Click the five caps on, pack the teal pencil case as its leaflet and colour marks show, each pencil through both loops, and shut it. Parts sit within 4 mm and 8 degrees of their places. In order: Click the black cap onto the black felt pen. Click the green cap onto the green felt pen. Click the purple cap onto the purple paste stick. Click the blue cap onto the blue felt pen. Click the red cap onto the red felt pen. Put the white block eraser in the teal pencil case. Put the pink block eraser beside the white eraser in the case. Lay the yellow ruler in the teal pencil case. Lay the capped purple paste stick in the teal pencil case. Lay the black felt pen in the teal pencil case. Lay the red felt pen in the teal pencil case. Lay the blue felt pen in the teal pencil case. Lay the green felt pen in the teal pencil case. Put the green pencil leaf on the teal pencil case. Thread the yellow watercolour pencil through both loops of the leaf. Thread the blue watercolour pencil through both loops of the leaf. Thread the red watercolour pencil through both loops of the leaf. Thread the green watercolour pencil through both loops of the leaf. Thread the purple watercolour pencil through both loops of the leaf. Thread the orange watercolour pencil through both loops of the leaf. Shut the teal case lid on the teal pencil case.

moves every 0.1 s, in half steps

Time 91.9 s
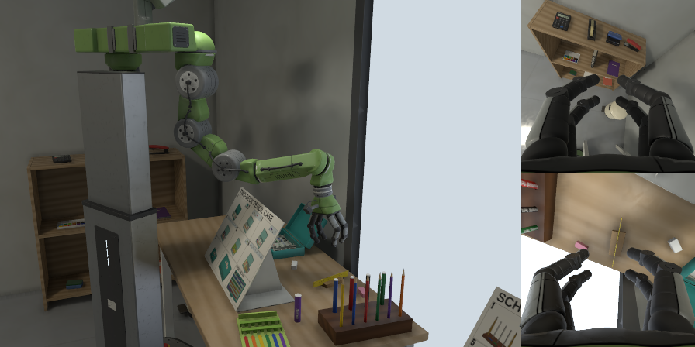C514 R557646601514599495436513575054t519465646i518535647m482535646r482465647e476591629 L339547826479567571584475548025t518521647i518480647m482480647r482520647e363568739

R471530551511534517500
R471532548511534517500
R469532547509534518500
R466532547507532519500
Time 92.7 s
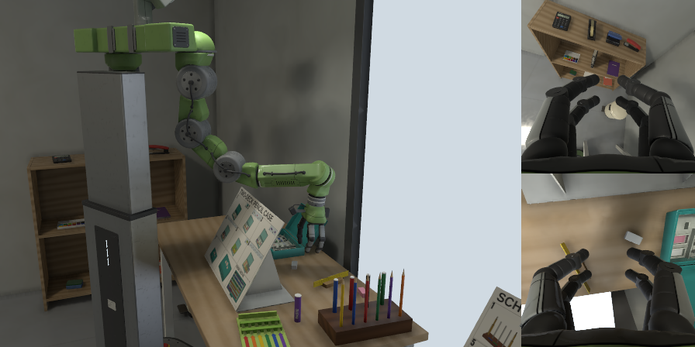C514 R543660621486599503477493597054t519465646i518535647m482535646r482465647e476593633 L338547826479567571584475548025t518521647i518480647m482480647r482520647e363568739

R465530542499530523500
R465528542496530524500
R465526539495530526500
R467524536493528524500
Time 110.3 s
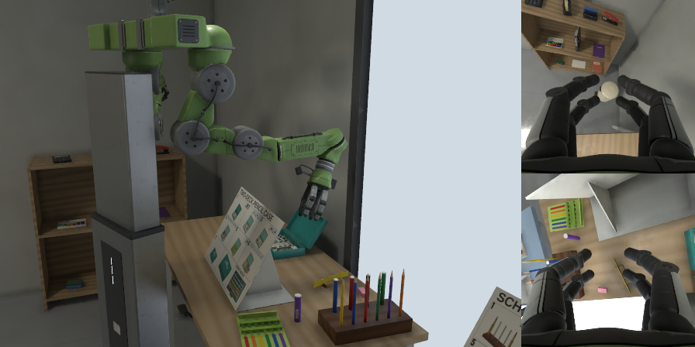C514 R542626605467589468487529595046t519469646i518531647m482531647r482469647e490567598 L384547792490567573590475535025t518521647i518480647m482480647r482520647e395568702

hold
hold
hold
R507506499502494496500t500501500i500498499m500498499r500502499
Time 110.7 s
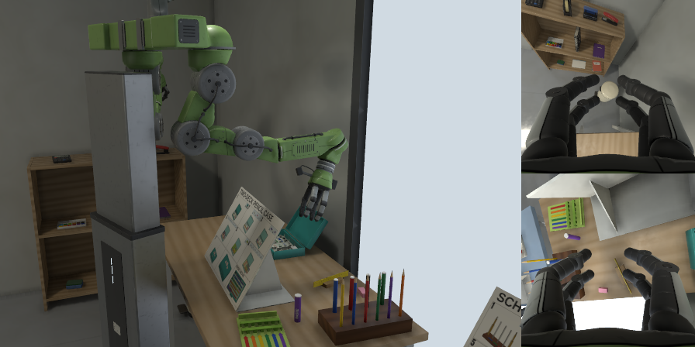C514 R542626605468589468487529595046t519469646i518531647m482531647r482469647e490567598 L384547791490567573590475535025t518521647i518480647m482480647r482520647e395568701

R521516492504486491500t500505500i500494499m500494499r500506499
R535528486507476486500i500495500m500495500
R543534483507470481500t500505500i500496500m500496500e489542495
R551538482506468478500t500501500
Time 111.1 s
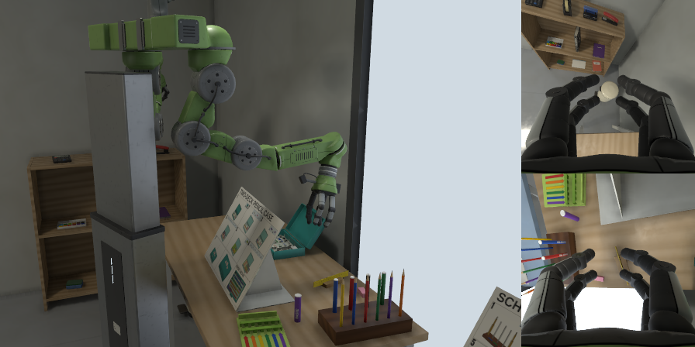C514 R550633602482593467473527592035t519475646i518526646m482525646r482474646e489574597 L384547791490567573590475535025t518521647i518480647m482480647r482520647e395568702

R552536483506468478500t500506499i500491498m500491498r500509498
R553534485503466479500t500501500i500498500m500498500r500501500
R553532485500466480500t500506498i500492498m500492498r500507498
R552532483498464481500t500499500i500503501m500503501r500497501
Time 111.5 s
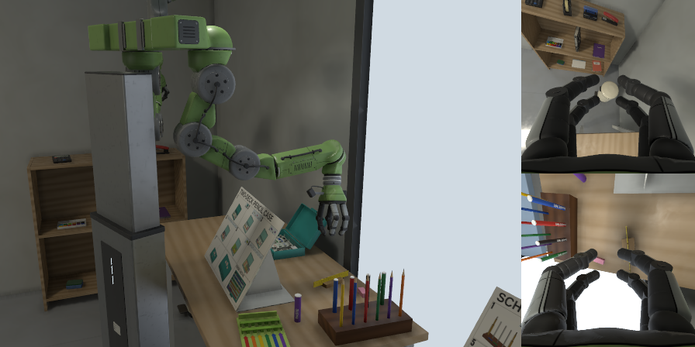C514 R562640599501594467456530585025t519479645i518520645m482519645r482480645e487581596 L384547791490567573590475535025t518521647i518480647m482480647r482520647e395568702

R553530481498464481500t500498501
R549530481496464485500
R547528480493462486500
R544528481491462491500
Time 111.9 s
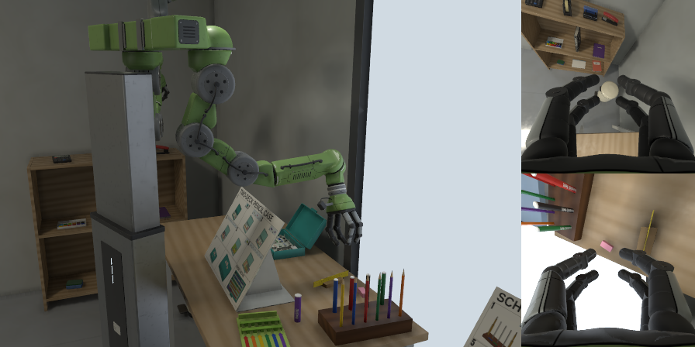C514 R572646596519592466439538570032t519476647i518524646m482523646r482476646e486586596 L384547791490567573590475535025t518521647i518480647m482480647r482520647e395568702

R542528480489462495500
R538528480487464499500
R532530480486464502500
R526530481486464507500
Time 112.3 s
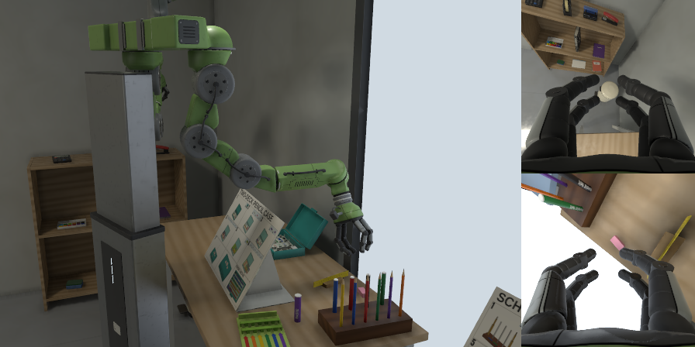C514 R580652592526589463424543549032t519476647i518524646m482523646r482476646e489588596 L384547791490567573590475535025t518521647i518480647m482480647r482520647e395568702

R522530482486466511500
R517528484486468516500
R514526484487468518500
R509526485489468519500
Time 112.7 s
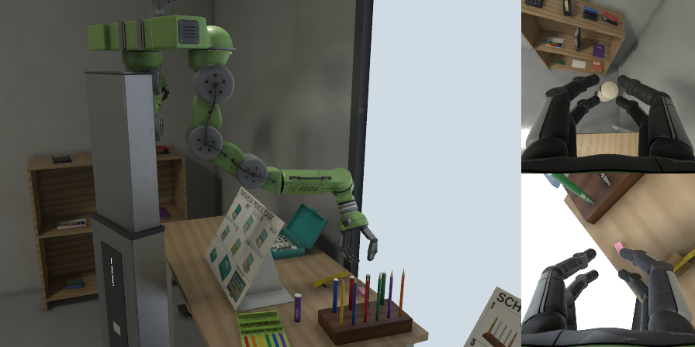C514 R584658589525589461411536526032t519476647i518524646m482523646r482476646e494588596 L384547791490567573590475535025t518521647i518480647m482480647r482520647e395568702

R507526486488470521500
R504526486490472522500
R503524488492472523500
R501524489493474525500
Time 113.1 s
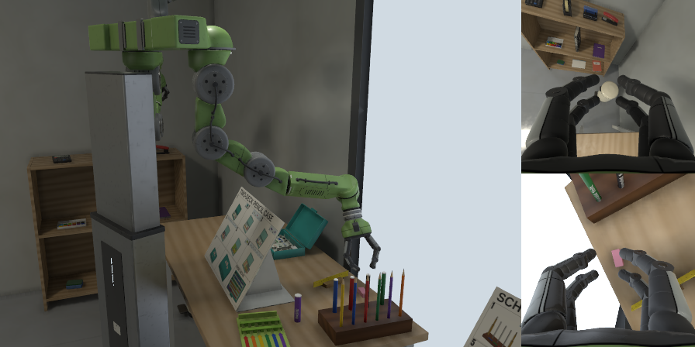C514 R584664586519589459403522504032t519476647i518524646m482523646r482476646e499587597 L384547791490567573590475535025t518521647i518480647m482480647r482520647e395568702

R500524491494474526500
R500522491496474527500
R497520492497476525500
R496514494498482519500
